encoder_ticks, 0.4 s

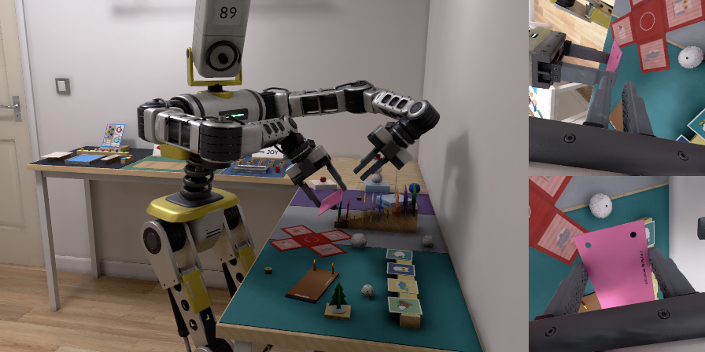R joints 88 17 -93 121 -130 81 -10, 399 53 158, 54 28 -80, 69 39 60, 69. L joints 99 23 -105 58 144 -103 -22, 458 106 215, -59 -37 -72, 61 38 -70, 14. Torso joints 396. Base. Camera 1053 -1014 512, -62 75 -24, 77 63 0
3053,2236,985,3426,567,2964,1931,69,3176,2313,851,2705,3682,874,1793,14,396,0,0,2048

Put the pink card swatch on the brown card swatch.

3044,2291,957,3271,758,3016,1798,59,3220,2438,813,2825,3530,937,1726,14,399,0,0,2048
